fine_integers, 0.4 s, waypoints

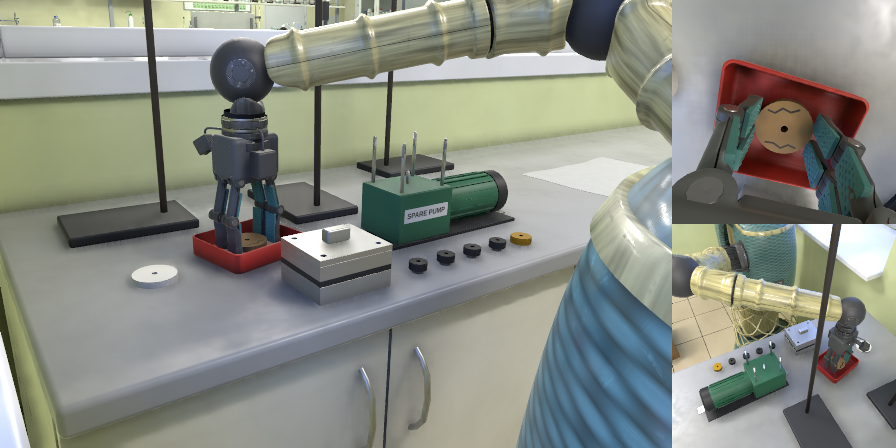R 756 -49 31, 1 0 -100, 20 -98 0, 56. Camera 33 302 320, 77 -54 -32, -57 -82 2
75621,-4855,3090,31245,3214,128,5626

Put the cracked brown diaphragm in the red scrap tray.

75623,-4932,2372,31321,3220,202,5339
